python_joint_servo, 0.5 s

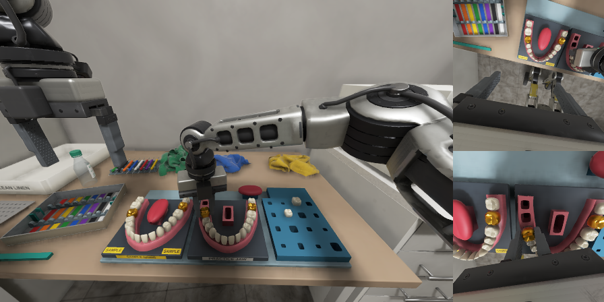R joints 110 0 -109 79 -66 77 58, 429 63 73, 0 0 -100, 26 -97 -1, 25. L joints 139 54 -103 106 -55 108 -126, 352 244 273, 0 0 -100, 0 -100 0, 110. Torso joints 227. Base. Camera 132 1 394, 90 1 -43, 1 -100 0
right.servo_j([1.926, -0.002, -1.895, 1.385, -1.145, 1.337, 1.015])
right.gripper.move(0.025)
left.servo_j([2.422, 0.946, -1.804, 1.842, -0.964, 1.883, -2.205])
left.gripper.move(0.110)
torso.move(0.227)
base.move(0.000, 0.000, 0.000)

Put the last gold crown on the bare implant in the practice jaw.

right.servo_j([1.901, -0.018, -1.940, 1.382, -1.153, 1.287, 1.013])
right.gripper.move(0.000)
left.servo_j([2.420, 0.944, -1.805, 1.836, -0.966, 1.883, -2.210])
